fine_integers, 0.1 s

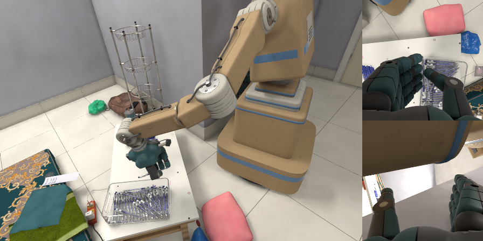R 255 -116 228, 19 83 52, 1 -53 85, 156, tips 0 -97 181, 43 93 184, 14 93 184, -14 93 184, -43 93 184. L 322 644 159, -12 -24 -96, -66 75 -10, 3, tips 0 17 179, 43 -12 183, 14 -12 183, -14 -12 183, -43 -12 183. Camera -122 1029 847, 48 -64 -60, -83 -54 -9
25480,-11622,22840,2612,14782,26664,15640,0,-9655,18055,4273,9297,18363,1424,9297,18363,-1425,9297,18363,-4273,9297,18363,32156,64426,15895,10172,-27527,2703,328,0,1698,17923,4273,-1209,18303,1424,-1214,18305,-1425,-1210,18304,-4273,-1207,18302

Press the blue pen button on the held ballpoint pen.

25487,-11618,22830,2613,14762,26677,15640,0,-9676,18049,4273,9284,18368,1425,9284,18368,-1424,9284,18368,-4273,9284,18368,32365,68864,14337,10070,-28839,1330,0,0,622,17563,4273,-214,17805,1424,-508,18026,-1424,-505,18025,-4273,-504,18024
